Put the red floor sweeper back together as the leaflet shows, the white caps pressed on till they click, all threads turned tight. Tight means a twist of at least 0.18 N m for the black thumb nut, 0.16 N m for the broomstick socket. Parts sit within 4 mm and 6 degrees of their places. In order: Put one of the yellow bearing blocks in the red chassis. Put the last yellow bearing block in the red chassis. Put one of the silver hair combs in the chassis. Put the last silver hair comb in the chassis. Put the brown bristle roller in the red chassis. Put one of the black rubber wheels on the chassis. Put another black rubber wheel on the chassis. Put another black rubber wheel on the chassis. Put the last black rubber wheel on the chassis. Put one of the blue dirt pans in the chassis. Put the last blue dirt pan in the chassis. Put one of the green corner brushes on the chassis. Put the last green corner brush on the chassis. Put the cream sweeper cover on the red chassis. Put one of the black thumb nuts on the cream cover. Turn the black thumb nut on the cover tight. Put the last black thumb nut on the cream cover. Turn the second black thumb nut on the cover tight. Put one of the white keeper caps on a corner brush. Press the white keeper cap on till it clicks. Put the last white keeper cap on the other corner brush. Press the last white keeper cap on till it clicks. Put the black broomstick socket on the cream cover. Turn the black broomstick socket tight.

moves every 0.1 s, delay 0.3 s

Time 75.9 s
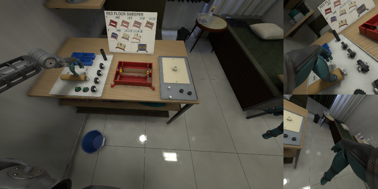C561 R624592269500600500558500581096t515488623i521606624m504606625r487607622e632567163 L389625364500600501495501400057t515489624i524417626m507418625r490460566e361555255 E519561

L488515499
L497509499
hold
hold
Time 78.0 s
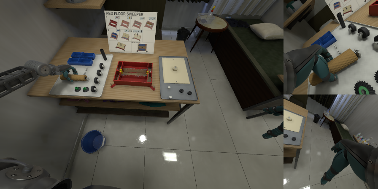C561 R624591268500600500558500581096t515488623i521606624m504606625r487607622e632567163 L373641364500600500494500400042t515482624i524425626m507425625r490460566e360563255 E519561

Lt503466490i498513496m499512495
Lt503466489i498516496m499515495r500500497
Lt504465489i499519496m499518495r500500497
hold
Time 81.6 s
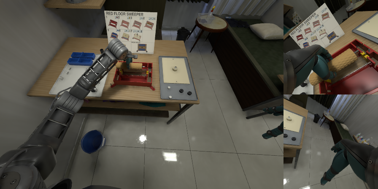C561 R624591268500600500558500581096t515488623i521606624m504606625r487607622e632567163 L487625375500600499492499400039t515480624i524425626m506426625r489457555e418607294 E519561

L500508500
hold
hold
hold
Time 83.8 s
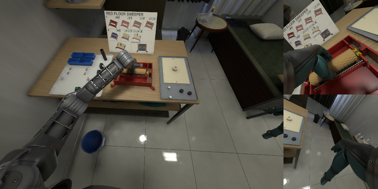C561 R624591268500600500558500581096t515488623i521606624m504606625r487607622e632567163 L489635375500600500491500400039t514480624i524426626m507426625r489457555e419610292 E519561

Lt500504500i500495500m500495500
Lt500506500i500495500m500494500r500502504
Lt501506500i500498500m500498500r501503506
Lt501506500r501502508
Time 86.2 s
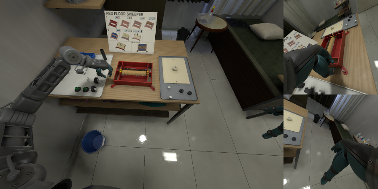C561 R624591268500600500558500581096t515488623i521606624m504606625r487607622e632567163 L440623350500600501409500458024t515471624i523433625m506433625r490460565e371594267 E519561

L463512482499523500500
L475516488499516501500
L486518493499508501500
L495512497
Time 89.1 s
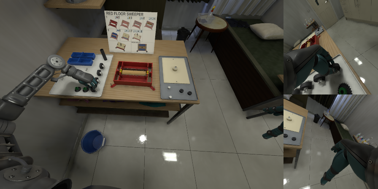C561 R624591268500600500558500581096t515488623i521606624m504606625r487607622e632567163 L417637339500600500400500507012t515467625i524440626m506440625r490460566e366590260 E519561

L500500500t501492498r500500497
Lt501493498i500504499r500500497
Lm500504499
Lr500500497
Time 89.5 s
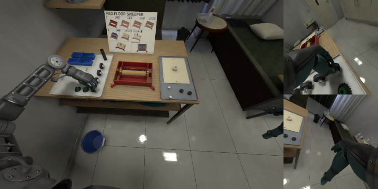C561 R624591268500600500558500581096t515488623i521606624m504606625r487607622e632567163 L417637339500600500400500507010t515465624i523439625m506440625r490460563e366590260 E519561

L500495500
L500485500r500499497
L501473500
L504462501
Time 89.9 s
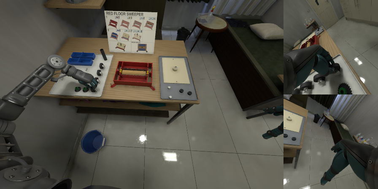C561 R624591268500600500558500581096t515488623i521606624m504606625r487607622e632567163 L417637339500600500400500507010t515465624i524440625m506440625r490460560e365590260 E519561

L514458503r500499498
L529459507
L543469509
L553481511
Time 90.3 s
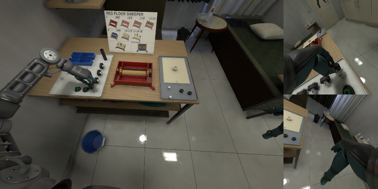C561 R624591268500600500558500581096t515488623i521606624m504606625r487607622e632567163 L419623339500600500400500507010t515465624i524440625m506440625r490458557e366588262 E519561

L557492512
L558498513
L558501513
L558502513
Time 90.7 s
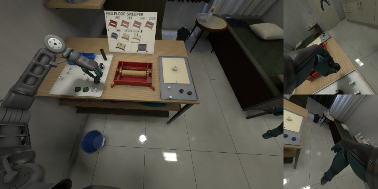C561 R624591268500600500558500581096t515488623i521606624m504606625r487607622e632567163 L442614344500600500400500507010t515465624i524440625m506440625r490458556e377595274 E519561

L558502513
L558501513
L558501512500501499500
L558501512
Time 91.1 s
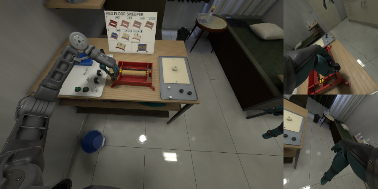C561 R624591268500600500558500581096t515488623i521606624m504606625r487607622e632567163 L464614349499600500400499507010t515465624i524440625m506440625r490458556e394600286 E519561

L558501513
L558501513
L557504513
L557508513
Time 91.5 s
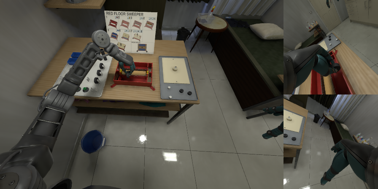C561 R624591268500600500558500581096t515488623i521606624m504606625r487607622e632567163 L491615355500600499400500508010t515465624i524440625m506440625r490458556e412600295 E519561

L550514511
L540521508
L525525506
L512523503
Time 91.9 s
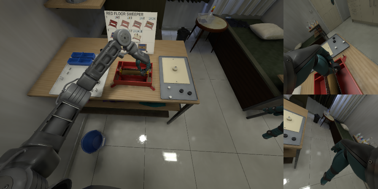C561 R624591268500600500558500581096t515488623i521606624m504606625r487607622e632567163 L511618359500600499400500508010t515465624i524440625m506440625r490458556e432597300 E519561

L503517501
hold
L500502500501501500500
hold
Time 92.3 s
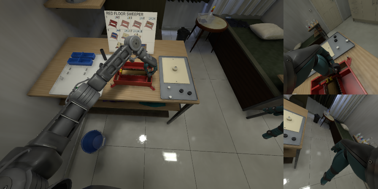C561 R624591268500600500558500581096t515488623i521606624m504606625r487607622e632567163 L518627360500600499400500508010t515465624i524440625m506440625r490458556e438599299 E519561

hold
hold
L500501500500500499500
L500502501
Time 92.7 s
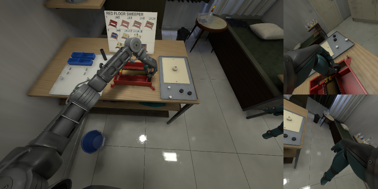C561 R624591268500600500558500581096t515488623i521606624m504606625r487607622e632567163 L518627360500600500400500509010t515465624i524440625m506440625r490458556e438599299 E519561

L500503501
L500503501
L500503500e498499500
L500503500e497499500
L500503500
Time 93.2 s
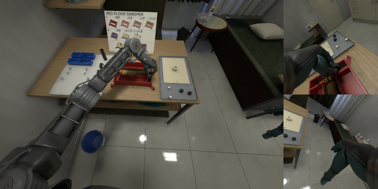C561 R624591268500600500558500581096t515488623i521606624m504606625r487607622e632567163 L518628361501600500400501509010t515465624i524440625m506440625r490458556e438599299 E519561

L500504500
L501504500
L501504500
L500505500
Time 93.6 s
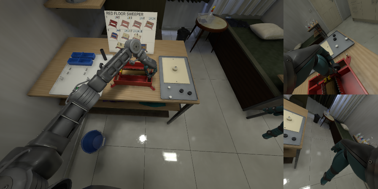C561 R624591268500600500558500581096t515488623i521606624m504606625r487607622e632567163 L518630361501600500400500509010t515465624i524440625m506440625r490458556e438599299 E519561

L499505500
L499506500
L500505500
L500504500
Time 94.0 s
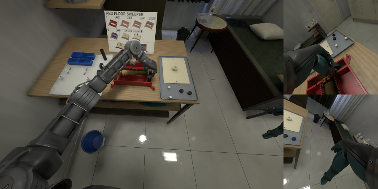C561 R624591268500600500558500581096t515488623i521606624m504606625r487607622e632567163 L518632361501600500400501509010t515465624i524440625m506440625r490458556e438600299 E519561

hold
L500501500
hold
hold
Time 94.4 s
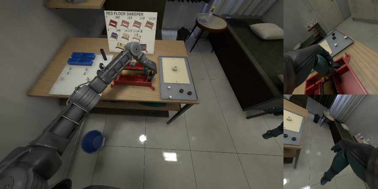C561 R624591268500600500558500581096t515488623i521606624m504606625r487607622e632567163 L518633361501600500400501509010t515465624i524440625m506440625r490458556e438601299 E519561

Lt500497499i500502499m500502499
Lt499500500i500501500m500501500
Lt500502500i500498500m500498500
Lt500504500i500495500m500495500
hold
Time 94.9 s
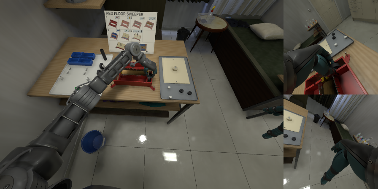C561 R624591268500600500558500581096t515488623i521606624m504606625r487607622e632567163 L518633361501600500400500509011t515466624i524440625m507440625r490458556e438601299 E519561

Lr500501502
Lt500502500r500501505
Lr500502507
L499494500t500504500i500497500m500497500
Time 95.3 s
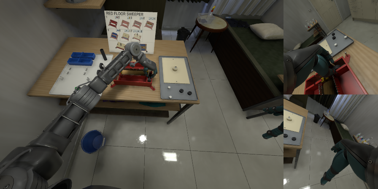C561 R624591268500600500558500581096t515488623i521606624m504606625r487607622e632567163 L518633361501600500400501509020t515470624i524435625m507435625r490458557e438601299 E519561

L498483500r500501505
L487477500t500503500r500500503
L469478499500499500500
L452485498
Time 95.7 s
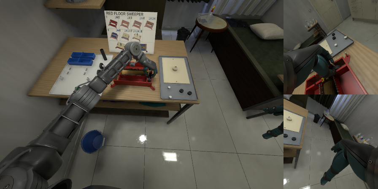C561 R624591268500600500558500581096t515488623i521606624m504606625r487607622e632567163 L518630361501600500400500509025t515473624i524433625m507433625r490460564e437600299 E519561

L442492497499499500500
L438497498499499500500
L438499498
L438500498500499500500e455500486
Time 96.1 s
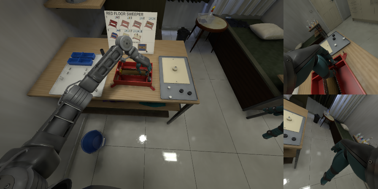C561 R624591268500600500558500581096t515488623i521606624m504606625r487607622e632567163 L500624360501600500400501508027t515474624i524432625m507432625r490460566e424601298 E519561

L438501497
L437500498500499501500
L438500498499499501500
L438500498
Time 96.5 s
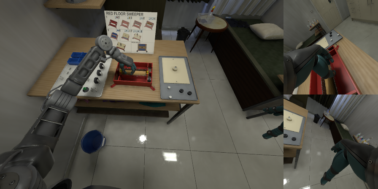C561 R624591268500600500558500581096t515488623i521606624m504606625r487607622e632567163 L471624359501600500400501506027t515474624i524432625m507432625r490460566e405602292 E519561

L438501498500499501500
L437501498500499501500
L438502498
L441504498499499500500
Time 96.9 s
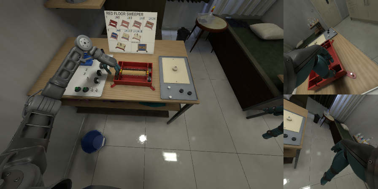C561 R624591268500600500558500581096t515488623i521606624m504606625r487607622e632567163 L446624358500600500400500505027t515474624i524432625m507432625r490460566e391600284 E519561

L448508499
L461513499500499501500
L477517499
L489515499
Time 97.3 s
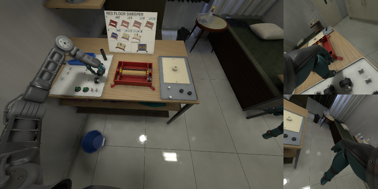C561 R624591268500600500558500581096t515488623i521606624m504606625r487607622e632567163 L422626357501600500400501504027t515474624i524432625m507432625r490460566e381596278 E519561

hold
hold
hold
hold
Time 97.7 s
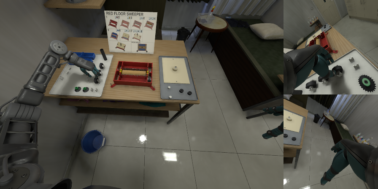C561 R624591268500600500558500581096t515488623i521606624m504606625r487607622e632567163 L418631357500600500400500503027t515474624i524432625m507432625r490460566e379597275 E519561

L501504500500501500500
L501508500500502500500e501500501
L501512500500503500500e501500501
L501513500
L501512500
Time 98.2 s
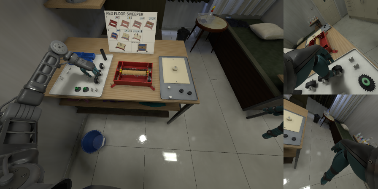C561 R624591268500600500558500581096t515488623i521606624m504606625r487607622e632567163 L418632357500600500400500504027t515474624i524432625m507432625r490460566e379597276 E519561

L500509500
hold
L500501500
L500500500
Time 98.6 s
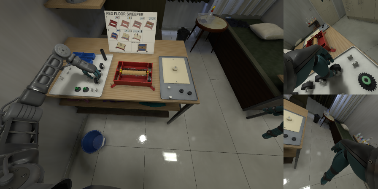C561 R624592268500600500558500581096t515488623i521606624m504606625r487607622e632567163 L419636357500600500400500506027t515474624i524432625m507432625r490460566e380598276 E519561

Lt500495500i500504500m500505500
hold
Li500504500m500505500
Lt500497500i500504500m500505500
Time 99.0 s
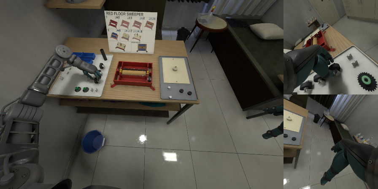C561 R624591268500600500558500581096t515488623i521606624m504606625r487607622e632567163 L419637357500600500400500506023t515472624i524434625m507435625r490460566e380598275 E519561

Lt500497500i500504500m500505500
Li500504500m500505500
Lt500497500i499504500m500505500
Lt500501500i499504500m500500499
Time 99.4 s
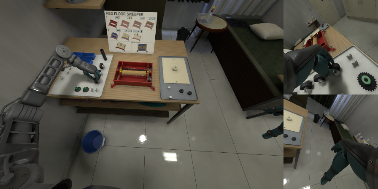C561 R624591268500600500558500581096t515488623i521606624m504606625r487607622e632567163 L419637357500600500400500506013t515468624i524439625m507440625r490460566e380598275 E519561

Lm500499499
Lt501495499i500501500m499503499
Lt501491498i499503499m499506499r500500497
Lt501491498
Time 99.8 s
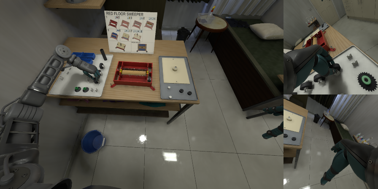C561 R624591268500600500558500581096t515488623i521606624m504606625r487607622e632567163 L419637357500600500400500506013t515469624i524442626m507441625r490460566e380598275 E519561

Li499504498m500506498r500500497
Lr500500497
hold
Lt501491498r500500497
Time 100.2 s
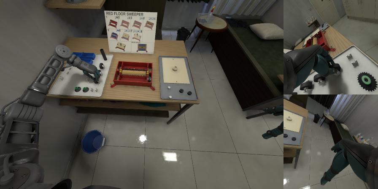C561 R624591268500600500558500581096t515488623i521606624m504606625r487607622e632567163 L419637357500600500400500506010t515467624i523442625m506443626r490460562e380598275 E519561

hold
L500495499r500499497
L500486499
L501473500
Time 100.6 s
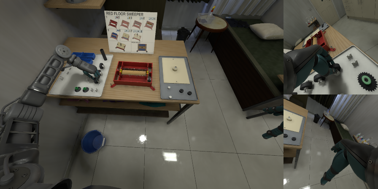C561 R624591268500600500558500581096t515488623i521606624m504606625r487607622e632567163 L419637357500600500400500506010t515467624i523442625m506443626r490460559e380598275 E519561

L503463502t500492497r500499499
L513459504
L528461506
L543471509500501500500i500503499r500499499
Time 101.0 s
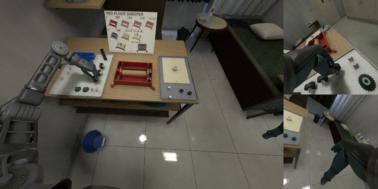C561 R624591268500600500558500581096t515488623i521606624m504606625r487607622e632567163 L419625358500600500400500506010t515467624i523442625m506443626r490458557e380595277 E519561

L552484511
L556498512500501499500
L556506512500501499500
L550513511500501500500
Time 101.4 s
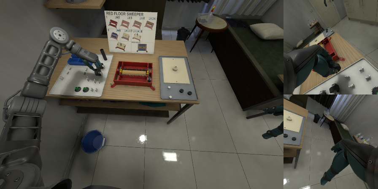C561 R624591268500600500558500581096t515488623i521606624m504606625r487607622e632567163 L434615361500600500400500507010t515468624i524442625m506443626r490457556e388594285 E519561

L541519509500501500500
L527522506
L514521503
L504516501
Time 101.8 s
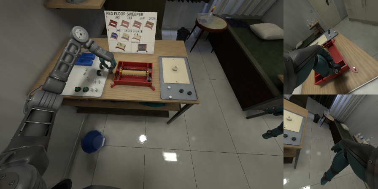C561 R624591269500600500558500581096t515488623i521606624m504606625r487607622e632567163 L455620365500600500400500509010t515468624i524442625m506443626r490457556e400597292 E519561

hold
hold
hold
Lt499492498m500506497
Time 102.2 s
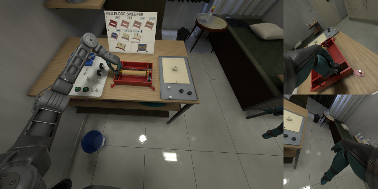C561 R624591268500600500558500581096t515488623i521606624m504606625r487607622e632567163 L459626366500600500400500509010t515468624i524442625m506443626r490457556e403600292 E519561

L500501500500501500500
L500503499500502500500
L501505499500502499500
L500505499
L500504500
